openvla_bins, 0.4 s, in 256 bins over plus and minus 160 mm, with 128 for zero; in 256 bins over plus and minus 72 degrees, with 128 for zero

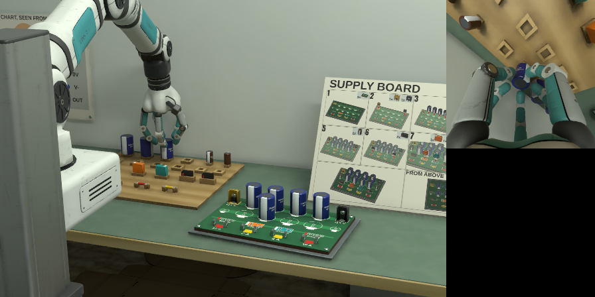R -153 -28 1907, 8 89 45, -89 -14 43, 41, tips 0 -28 147, 26 -9 146, 17 23 147, -17 23 147, -27 -9 146. Base. Camera 607, -1 -96 -30

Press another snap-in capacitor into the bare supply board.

128 133 130 128 128 128 66 128 128 128 128 128 128 128 128 128 128 128 128 128 128 128 128 128 128
